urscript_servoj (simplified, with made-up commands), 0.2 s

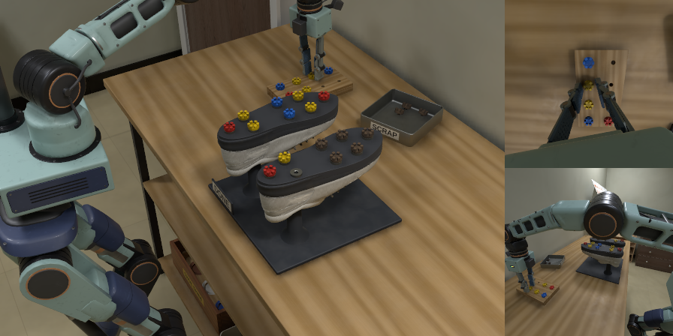R joints -25 71 -24 38 25 70 -12, 705 215 50, 5 2 -100, 36 -93 0, 31. Torso joints 341. Base. Camera -14 -1314 1044, 26 74 -62, 93 -37 -6
servoj([-0.4371, 1.2469, -0.4183, 0.6679, 0.4296, 1.2263, -0.2020])
rq_move(198)
set_torso([0.341])
set_base([0.000, 0.000, 0.0000])

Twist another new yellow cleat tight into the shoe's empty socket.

servoj([-0.4374, 1.2488, -0.4175, 0.6707, 0.4298, 1.2208, -0.2027])
set_base([0.000, 0.000, 0.0001])
